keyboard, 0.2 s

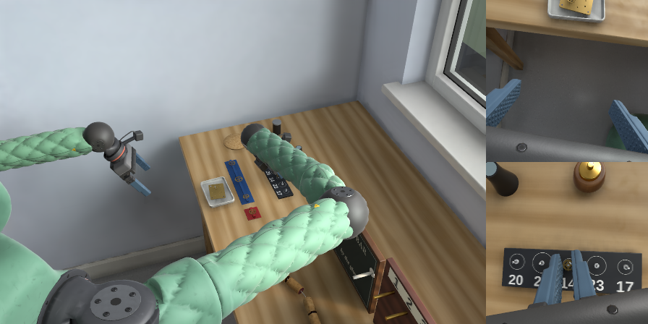R 75 1133 1278, 37 90 23, 52 0 -85, 13. L -347 1051 1176, 50 86 7, 15 -1 -99, 110. Camera 1872, -3 65 76, 100 4 0

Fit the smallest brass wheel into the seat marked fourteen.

R> f3 x13
